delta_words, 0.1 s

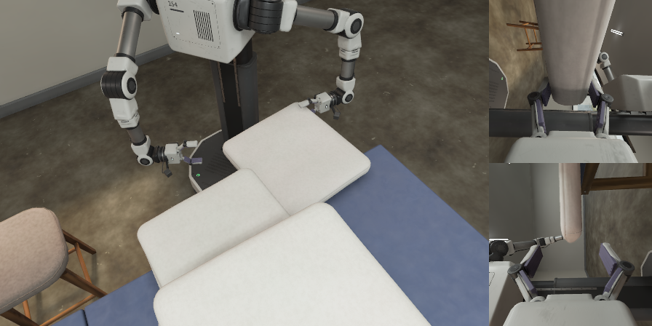R -245 1015 811, 100 0 1, 0 100 0, 96. L 179 1011 1013, -91 0 -41, 0 -100 0, 62. Camera 1048, -5 80 59, 100 6 0

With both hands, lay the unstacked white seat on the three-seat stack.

R right 0 L left 15 up 1 away 7 cw 5 close 10
